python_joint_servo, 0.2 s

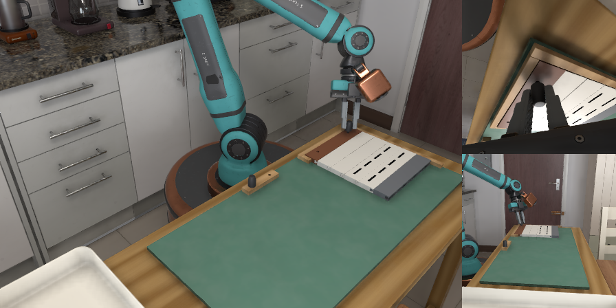R joints -79 -24 141 -29 62 95, 217 302 791, 44 -2 -90, 4 100 0, 18. Camera 1279 53 1377, -83 -7 -55, -7 100 -1
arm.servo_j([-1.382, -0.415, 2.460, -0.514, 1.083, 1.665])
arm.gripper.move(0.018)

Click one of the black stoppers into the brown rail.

arm.servo_j([-1.381, -0.410, 2.470, -0.518, 1.068, 1.673])
arm.gripper.move(0.001)
